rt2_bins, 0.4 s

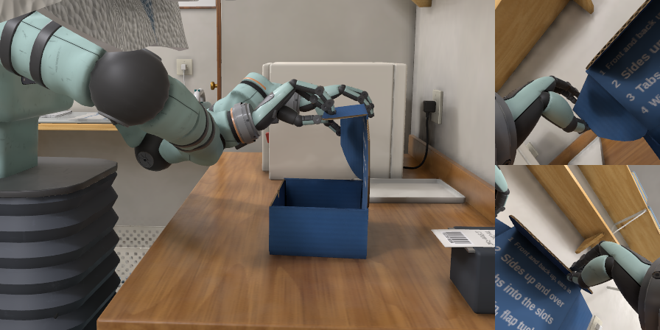R 554 -35 211, 96 -2 -29, 29 0 96, 0, tips 13 31 104, 18 41 105, 2 43 105. L 610 156 175, 74 -1 -67, -67 1 -74, 44, tips 8 -11 104, 18 -67 105, 3 -67 105. Base. Camera 546 -1027 298, -12 98 -17, 99 12 0

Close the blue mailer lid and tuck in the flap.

0 128 128 128 128 128 128 255 128 128 128 128 128 128 128 128 128 126 110 125 113 162 98 125 130 128 128 128 128 128 128 128 128 128 128 128
